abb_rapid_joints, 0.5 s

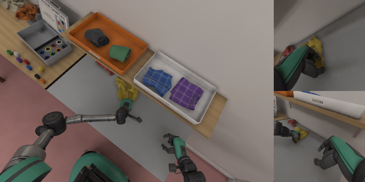R joints 56 68 -46 117 84 -48 28, 506 -147 204, -4 48 -88, 93 34 14, 16, tips 15 25 124, 15 68 125, 6 43 74, -10 40 66, -22 39 59. L joints 53 31 -61 93 13 -79 73, 592 131 17, 8 2 -100, -94 -32 -9, 13, tips 15 -27 124, 16 -67 125, 7 -43 75, -9 -40 66, -21 -39 59. Torso joints 221. Base. Camera 322 3 978, 38 15 -91, 58 -81 11
T_ROB_R: MoveAbsJ [55.6,67.9,-45.7,117.0,84.2,-47.9,27.9], vmax, fine, tool0;
T_ROB_R: g_MoveTo 15.5;
T_ROB_R: Set_thumb [14.6,25.2,124.0];
T_ROB_R: Set_index [15.0,68.0,125.4];
T_ROB_R: Set_middle [6.2,43.4,74.3];
T_ROB_R: Set_ring [-9.9,40.3,65.9];
T_ROB_R: Set_little [-21.5,38.6,59.5];
T_ROB_L: MoveAbsJ [53.3,31.0,-60.6,93.5,13.0,-79.1,72.9], vmax, fine, tool0;
T_ROB_L: g_MoveTo 13.3;
T_ROB_L: Set_thumb [14.6,-26.8,124.1];
T_ROB_L: Set_index [15.5,-67.0,125.1];
T_ROB_L: Set_middle [6.7,-43.3,74.5];
T_ROB_L: Set_ring [-9.5,-40.1,66.2];
T_ROB_L: Set_little [-21.2,-39.2,59.4];
Set_torso [221.0];
Set_base [0.0,0.0,0.0];

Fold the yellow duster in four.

T_ROB_R: MoveAbsJ [55.7,67.8,-45.7,116.9,84.2,-48.1,27.9], vmax, fine, tool0;
T_ROB_R: g_MoveTo 15.9;
T_ROB_R: Set_thumb [14.4,25.0,124.0];
T_ROB_R: Set_index [14.7,68.4,125.4];
T_ROB_R: Set_middle [6.1,44.1,74.8];
T_ROB_R: Set_ring [-9.9,40.3,66.0];
T_ROB_R: Set_little [-21.3,38.6,59.5];
T_ROB_L: MoveAbsJ [53.5,24.9,-58.4,87.7,10.5,-89.8,81.6], vmax, fine, tool0;
T_ROB_L: g_MoveTo 13.6;
T_ROB_L: Set_thumb [15.3,-26.9,124.5];
T_ROB_L: Set_index [15.5,-67.2,125.2];
T_ROB_L: Set_middle [6.7,-43.3,74.6];
T_ROB_L: Set_ring [-9.5,-40.2,66.4];
T_ROB_L: Set_little [-20.9,-39.3,59.1];
